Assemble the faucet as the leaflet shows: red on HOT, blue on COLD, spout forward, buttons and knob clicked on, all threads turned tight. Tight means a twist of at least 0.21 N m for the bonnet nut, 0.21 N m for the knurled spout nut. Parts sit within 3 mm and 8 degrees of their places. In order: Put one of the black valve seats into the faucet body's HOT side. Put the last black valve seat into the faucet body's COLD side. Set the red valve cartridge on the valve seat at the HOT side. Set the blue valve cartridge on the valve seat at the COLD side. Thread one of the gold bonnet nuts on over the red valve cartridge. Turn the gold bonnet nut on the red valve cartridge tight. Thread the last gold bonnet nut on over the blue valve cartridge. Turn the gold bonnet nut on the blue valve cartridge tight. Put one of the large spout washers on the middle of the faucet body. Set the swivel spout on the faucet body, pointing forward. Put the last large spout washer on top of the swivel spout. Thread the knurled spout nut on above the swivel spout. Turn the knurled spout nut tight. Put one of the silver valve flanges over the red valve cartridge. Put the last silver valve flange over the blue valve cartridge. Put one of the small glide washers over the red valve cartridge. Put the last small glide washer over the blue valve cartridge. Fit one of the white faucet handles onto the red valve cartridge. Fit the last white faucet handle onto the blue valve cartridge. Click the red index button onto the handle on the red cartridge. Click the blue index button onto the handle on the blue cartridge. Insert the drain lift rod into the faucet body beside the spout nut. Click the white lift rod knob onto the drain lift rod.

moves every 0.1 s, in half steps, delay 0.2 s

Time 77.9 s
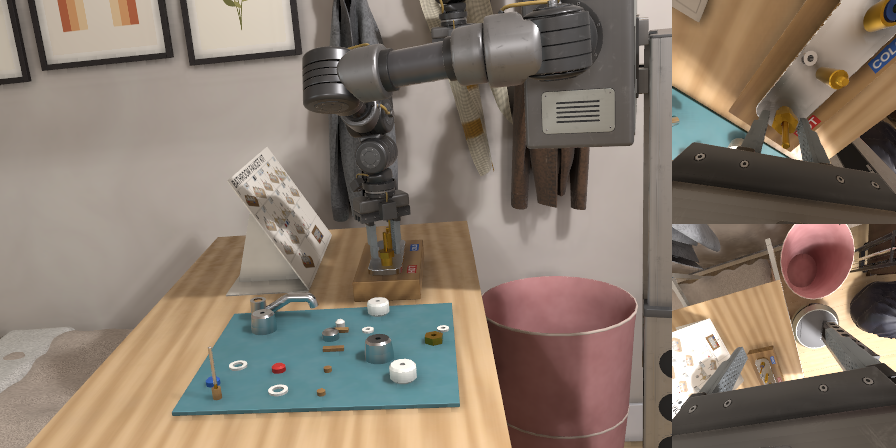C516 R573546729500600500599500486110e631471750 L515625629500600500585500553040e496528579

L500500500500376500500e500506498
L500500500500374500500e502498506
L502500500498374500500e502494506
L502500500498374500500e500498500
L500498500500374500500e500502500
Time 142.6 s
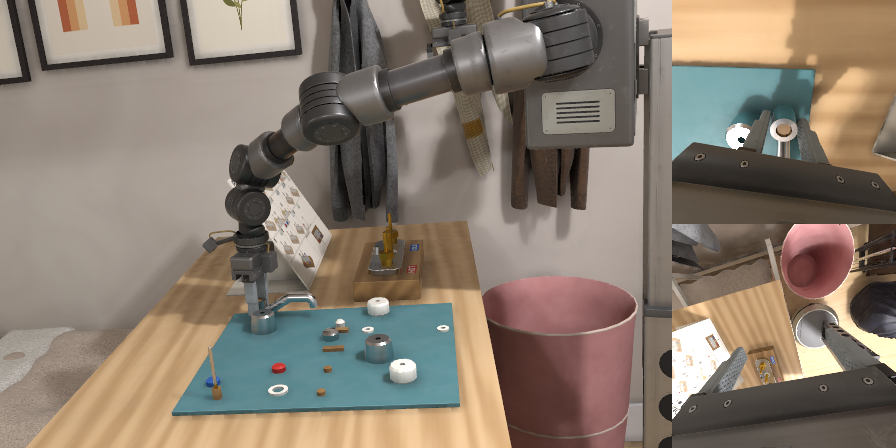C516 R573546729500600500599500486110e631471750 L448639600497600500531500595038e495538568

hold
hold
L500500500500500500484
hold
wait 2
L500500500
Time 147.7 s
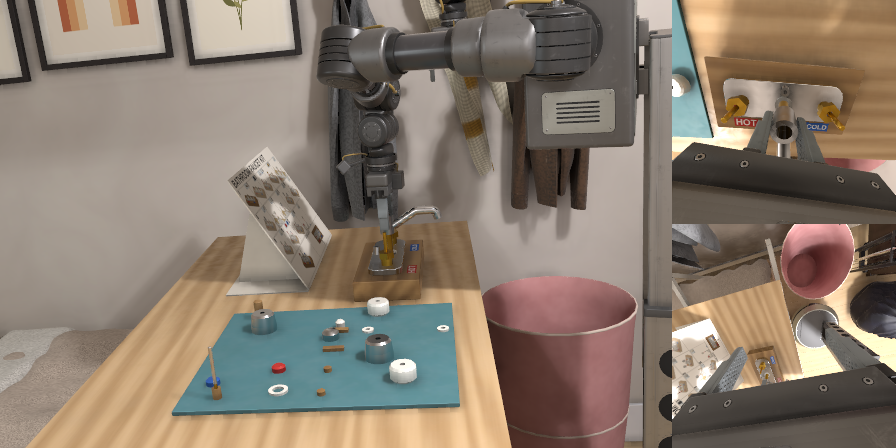C516 R574546729500600500599500486110e631471750 L518616648500600500528500596031e504520596

L500510500
L500510500
L500510500
L500512500
L500512500
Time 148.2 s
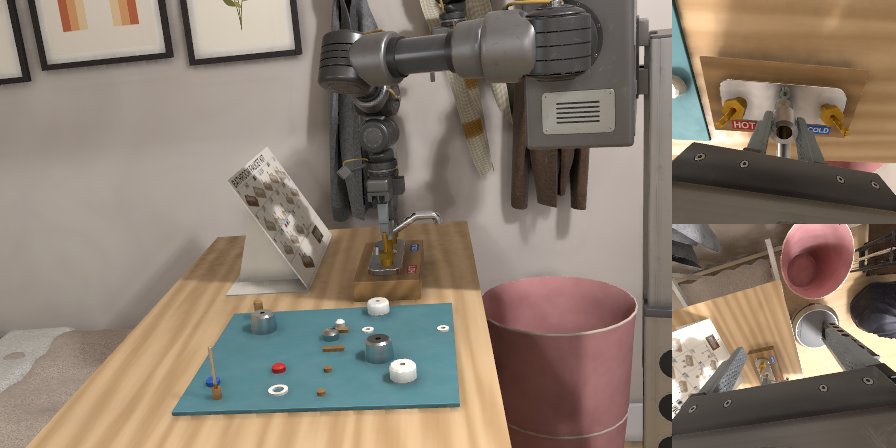C516 R574546729500600500599500486110e631471750 L518619648500600500528500596031e504521596

L500512500
L500512500
L500512500
L500510500
L500510500
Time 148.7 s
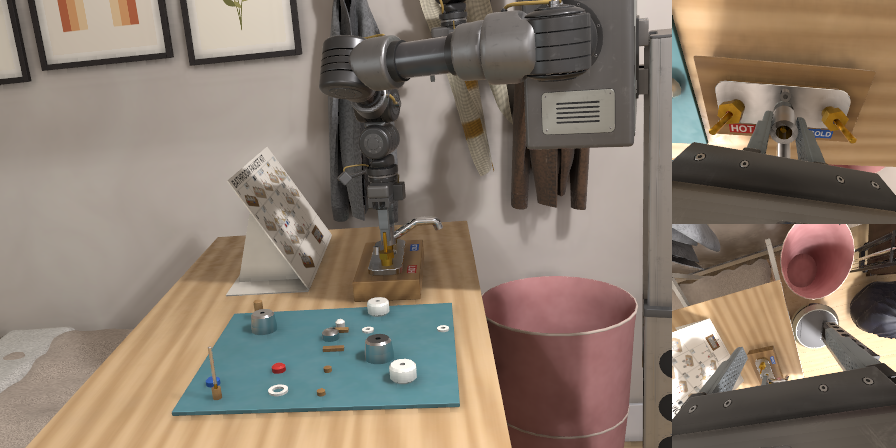C516 R573546729500600500599500486110e631471750 L518622648500600500528500596031e505524596

L500512500
L500512500
L500512500
L500510500
hold
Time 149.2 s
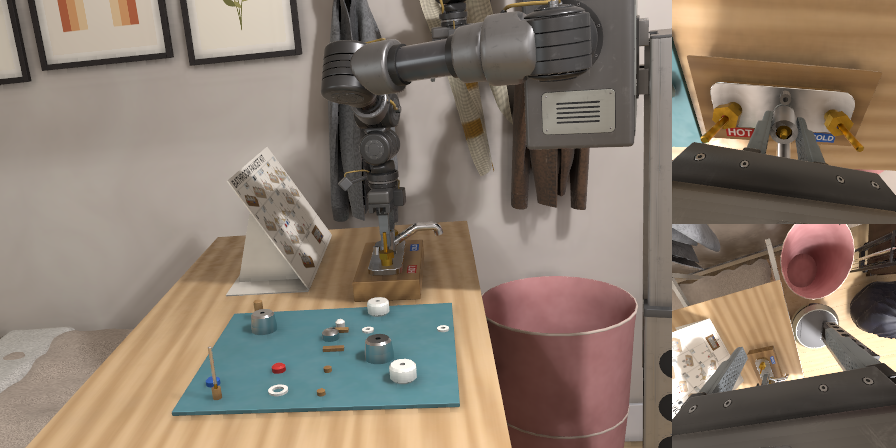C516 R574546729500600500599500486110e631471750 L518625648500600500528500596031e505526597

hold
L500500500500500500510
L500502500
hold
hold
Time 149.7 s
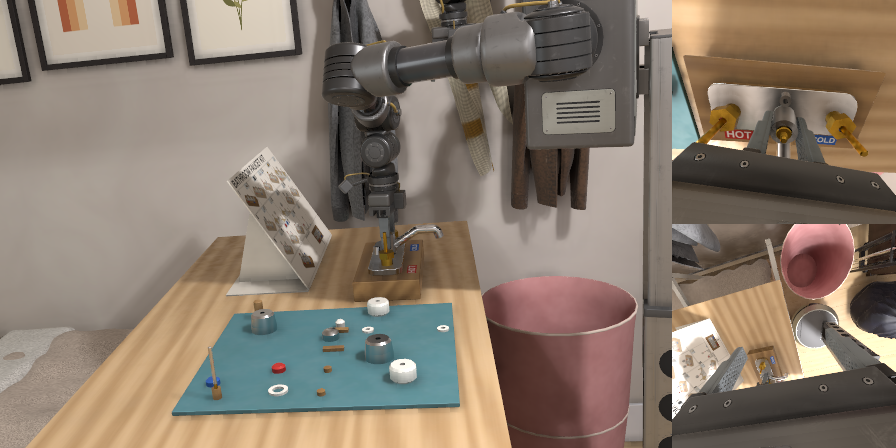C516 R574546729500600500599500486110e631471750 L518626648500600500528500596042e505527597

hold
hold
L500472498
L500442498
L493418490
L483420475
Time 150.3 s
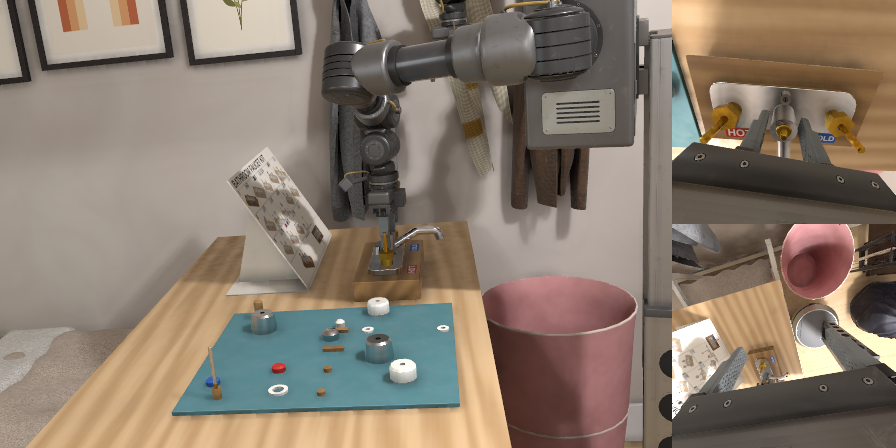C516 R573546729500600500599500486110e631471750 L518623648500600500528500596041e505526597

L461438446500498500500e469444440
L438464417500496500500
L423496396
L418516386500496498500
L420526378498496500500
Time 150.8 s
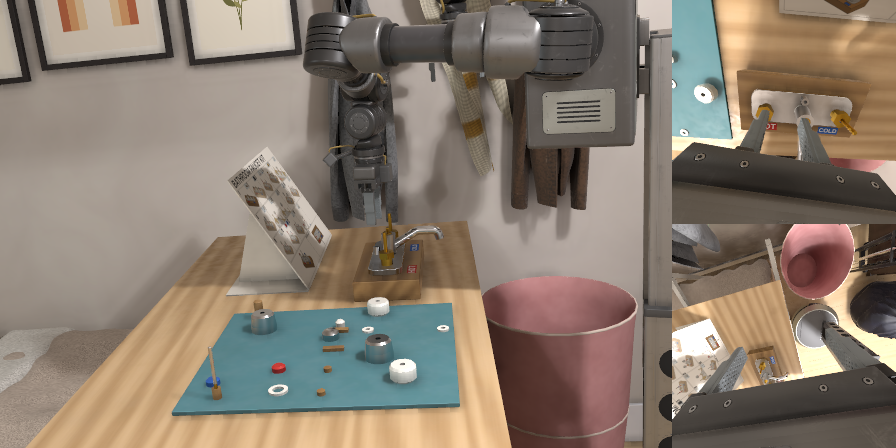C516 R574546729500600500599500486110e631471750 L509609636499600500527500596041e499513585

L426528376498494500500
L435528372500494500500e482504381
L441528369500494500500e490504381
L449526365500496500500
L455528363500496500500
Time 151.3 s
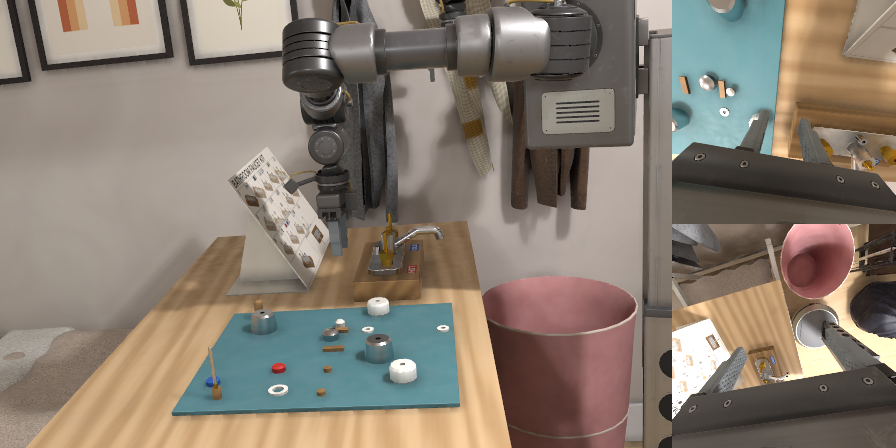C516 R574546729500600500599500486110e631471750 L489616602500600500522500597041e490515550

L457528364500494500500
L455528361500494500500
L457528366500494500500
L457528362e531522396
L459528364500496502500e535520404
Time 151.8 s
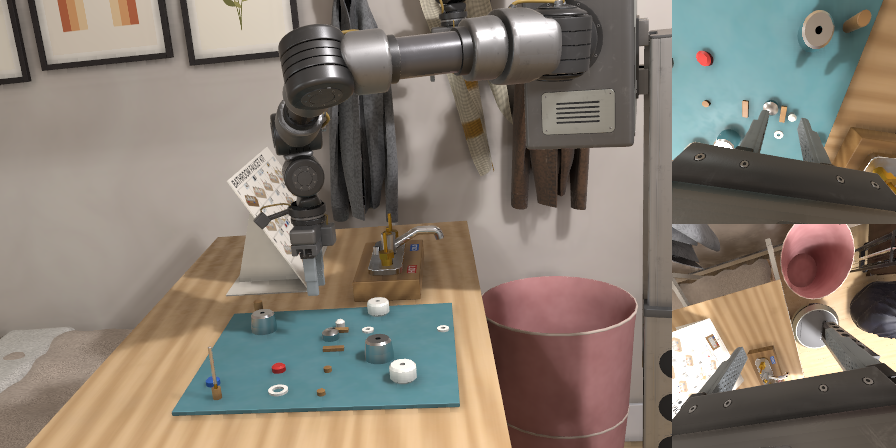C516 R573546729500600500599500486110e631471750 L478623568500600500518500598041e494519520

L457528364500494502500e534520416
L459530366e534516430
L460530376500496500500e529512447
L466532392e524518461
L472532414e517530473
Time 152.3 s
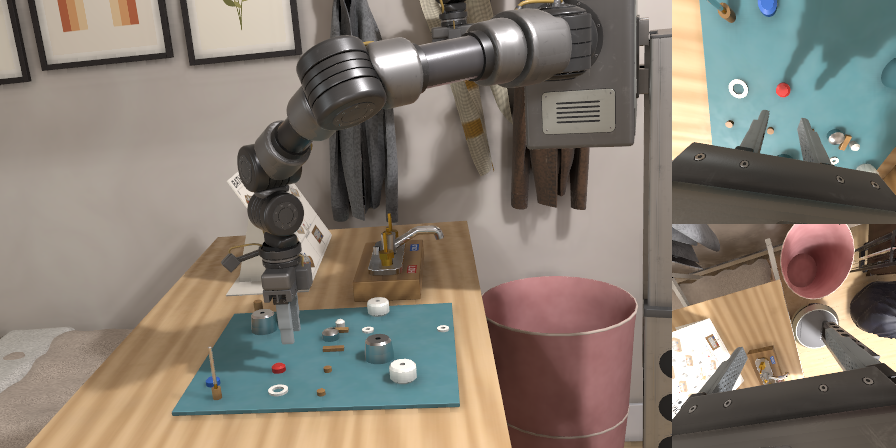C516 R574546728500600500599500486110e631471750 L468630535500600501514499599041e502523501

L483530445
L490528467
L497518486
hold
hold
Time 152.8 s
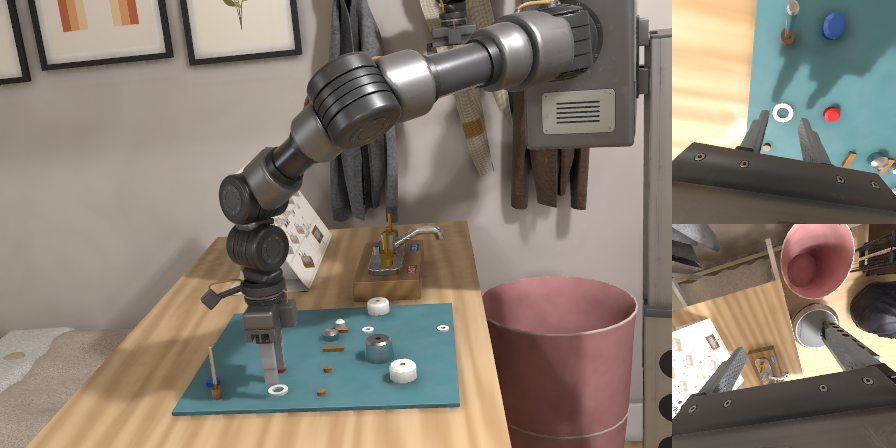C516 R573546728500600500599500486110e631471750 L463637521500600501514499599041e505528497

L500500502
hold
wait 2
L502510500
L502518500
L502524500
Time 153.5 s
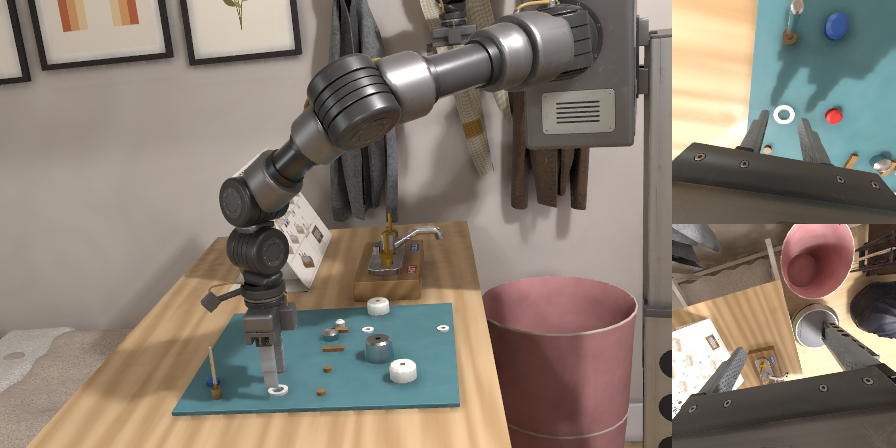C516 R573546729500600500599500486110e631471750 L463638521500600500514500599041e505529497

L500522502
L500518502
L498510502
L500506500
hold
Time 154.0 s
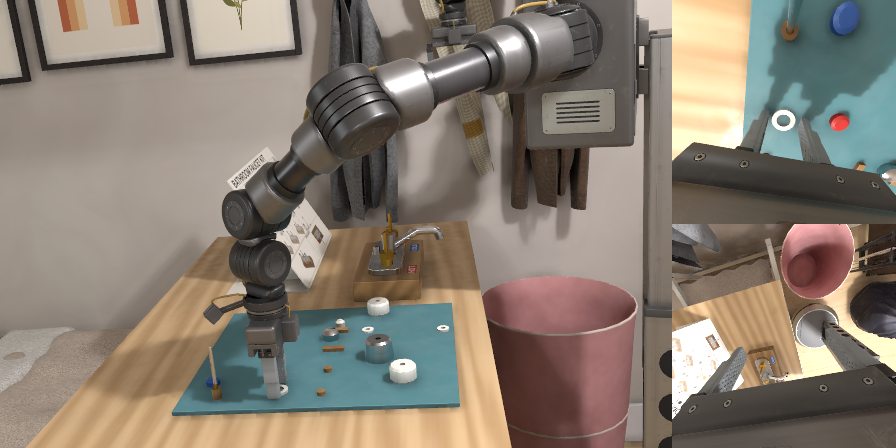C516 R573546729500600500599500486110e631471750 L463643521500600500514500599041e504532499

hold
L500500498500500500482
hold
L500500500
hold
hold
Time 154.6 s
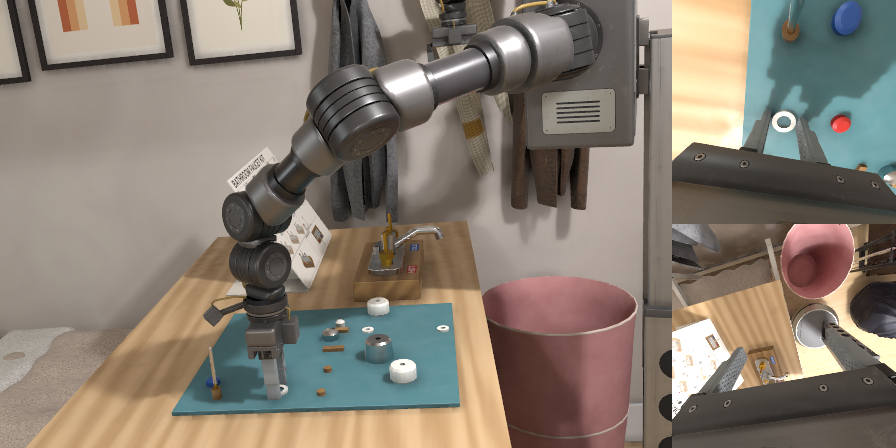C516 R574546729500600500599500486110e631471750 L463643521500600500514500599031e504532499

hold
L504480506
L509460520
L521446553
L538448584
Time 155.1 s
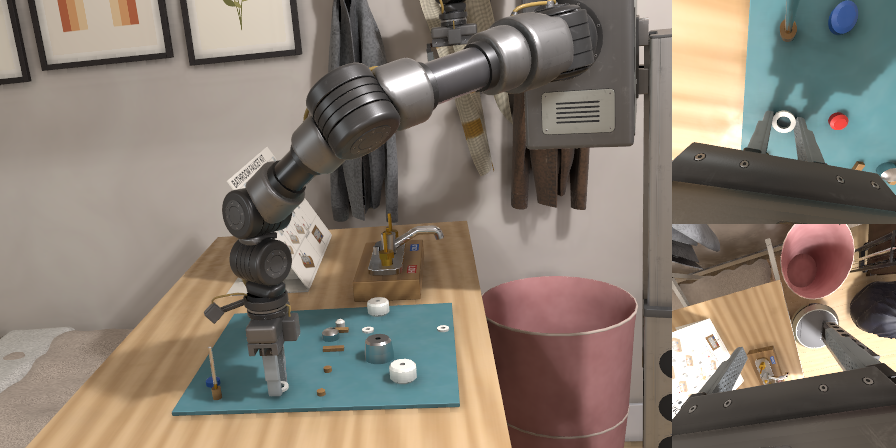C516 R573546729500600500599499486110e631471750 L464641522500600500514500599031e504532499

L546454609
L550462619
L552466623e469484556
L554466621
L554466623
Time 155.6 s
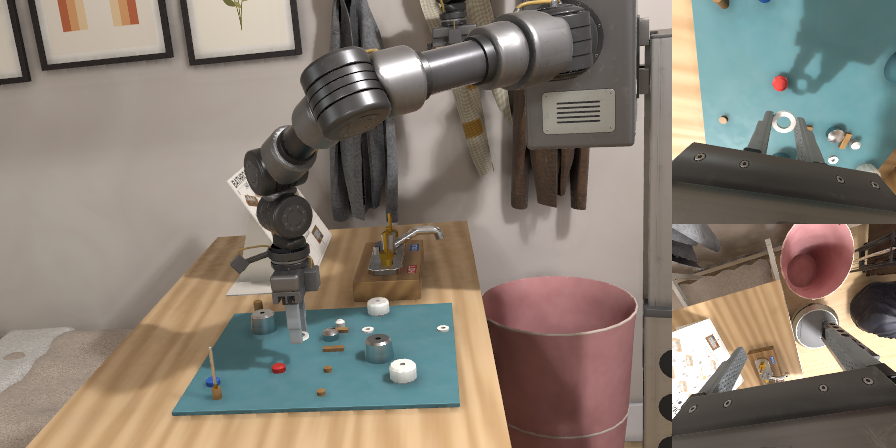C516 R574546729500600500599500486110e631471750 L475629549500600500514500599031e500525504

L554466623
L554466623
L554466621e471486605
L554466623
L554466623
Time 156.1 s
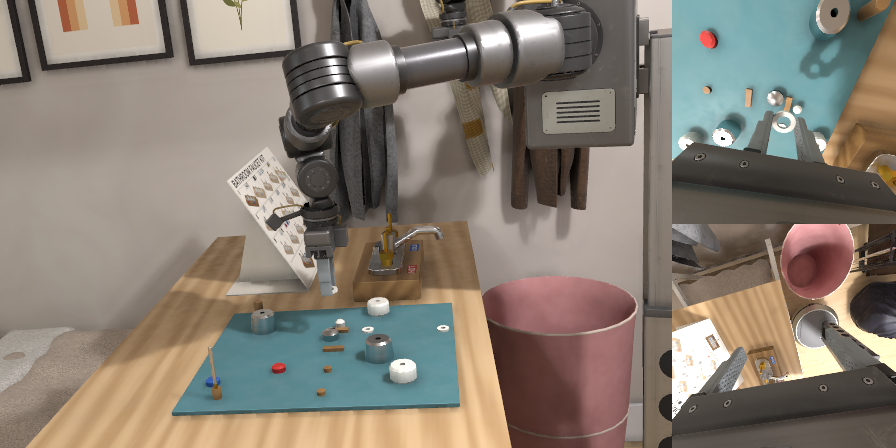C516 R574546729500600500599500486110e631471750 L488620579500600500514500599031e493523526

L552466623
L554466623
L554466621e507466629
L552466621e517456633
L552466621e527462632
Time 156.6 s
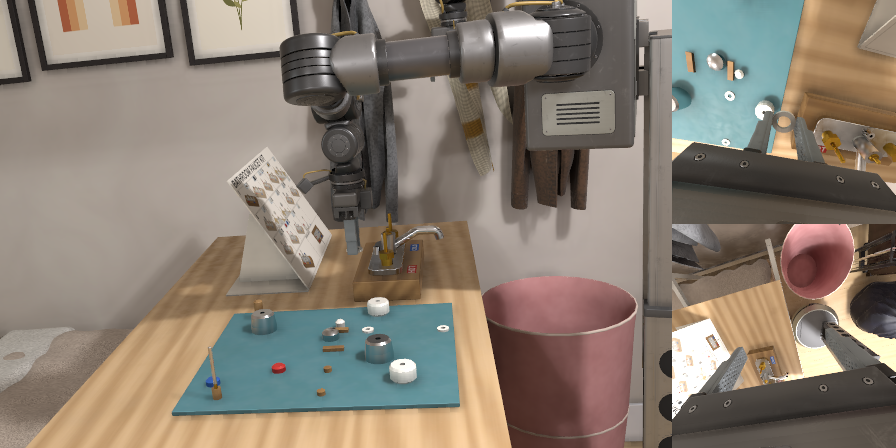C516 R573546729500600500599500486110e631472749 L500613607500600500514500599031e490520549

L554468621e534466622
L552478615e542472618
L546492607e548486613
L538516586
L527534563
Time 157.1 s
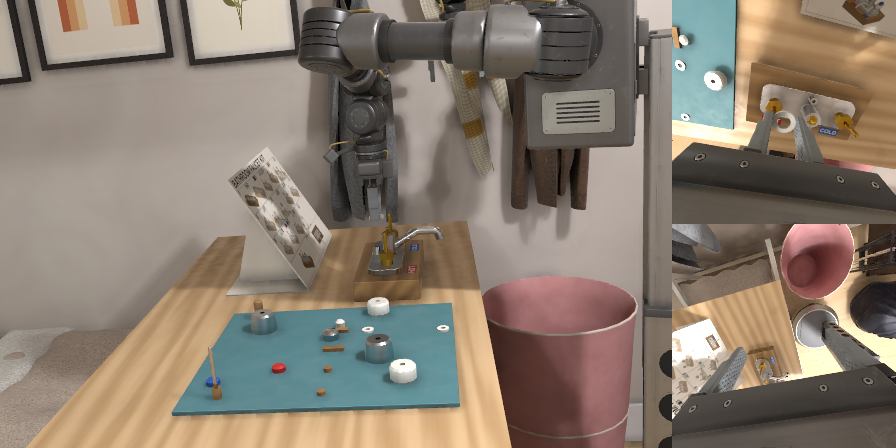C516 R574546729500600500599500486110e631471750 L513606637500600500514500599031e497511581

L514540535
L505536514
L500522502
hold
hold
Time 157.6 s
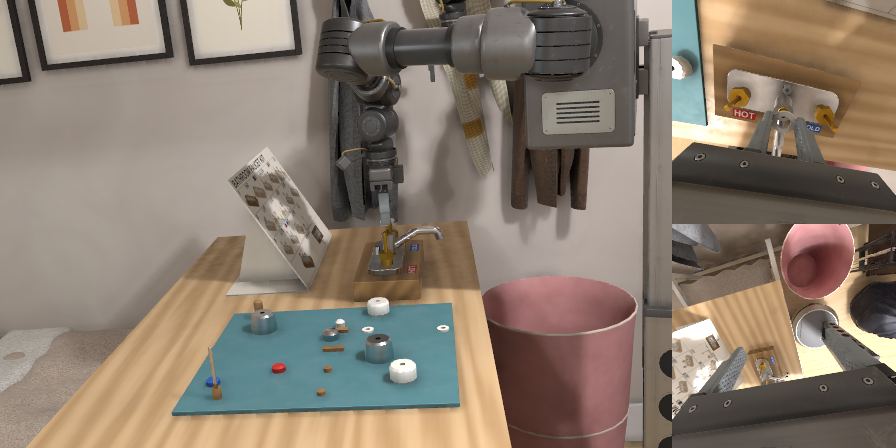C516 R573546729500600500599500486110e631471749 L518613649500600500514500599031e504516596

hold
hold
hold
L500500498
hold
hold
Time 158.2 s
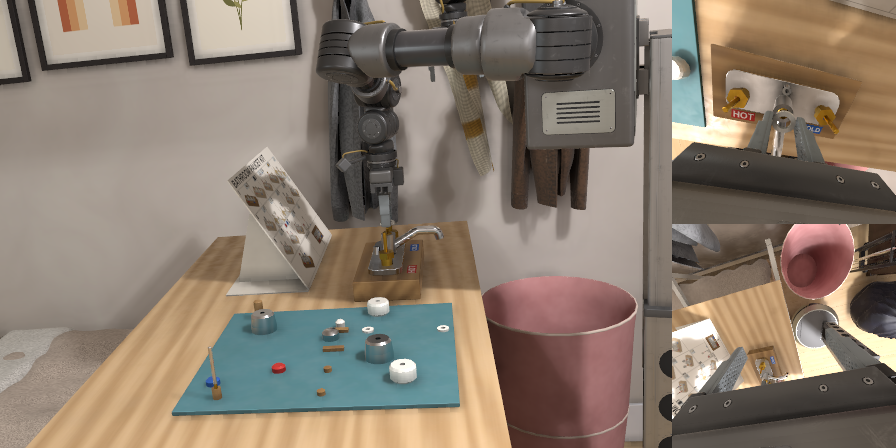C516 R574546729500600500599500486110e631471749 L518614649500600500514500599031e504517596

hold
hold
L500504500
L500508500
L500512500
L500512498
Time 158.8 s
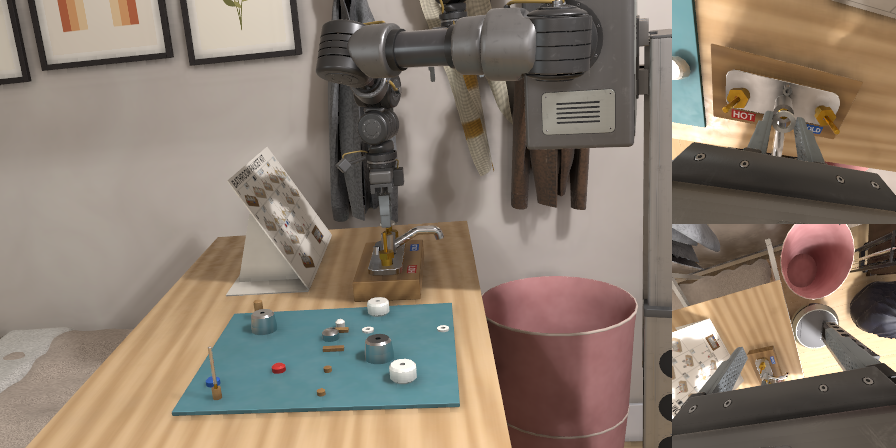C516 R574546729500600500599500486110e631471750 L518614648500600500514500599031e504517596

L500512498
L500512498
L500512500
L500512500
L500512500
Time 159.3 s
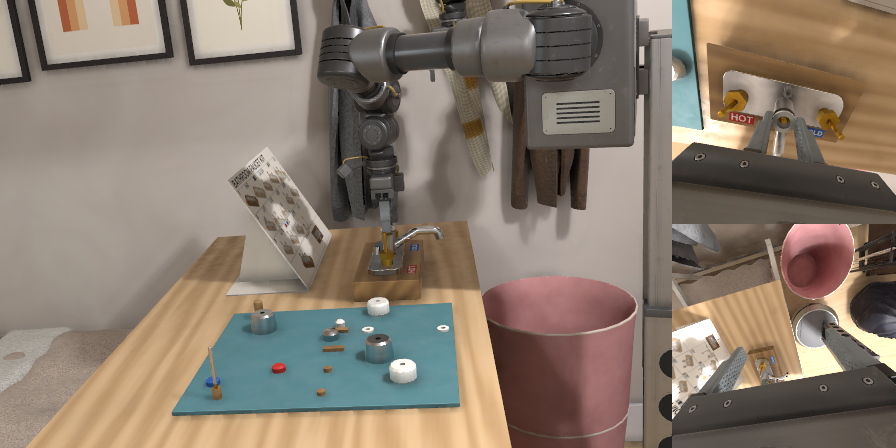C516 R574546729500600500599500486110e631471749 L518617648500600500514500599031e504519596

L500510500
hold
hold
L500500500
hold
hold
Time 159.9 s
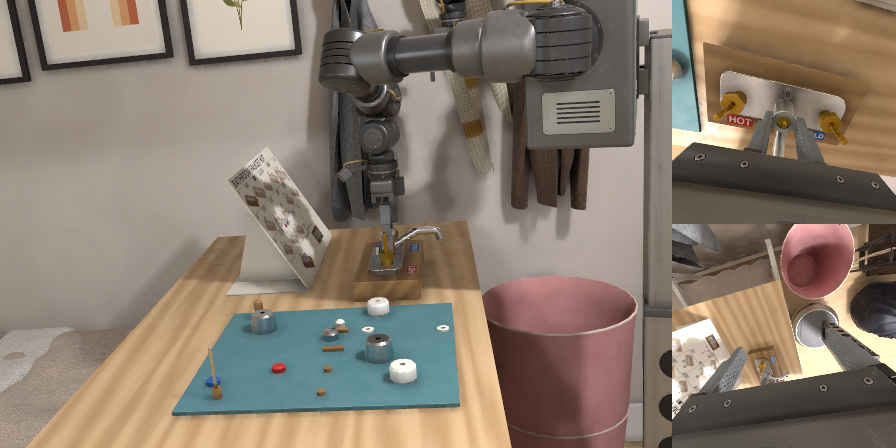C516 R574546729500600500599500486110e631471750 L518619648500600500514500599031e504521596

hold
hold
hold
hold
hold
L500500500500500500510
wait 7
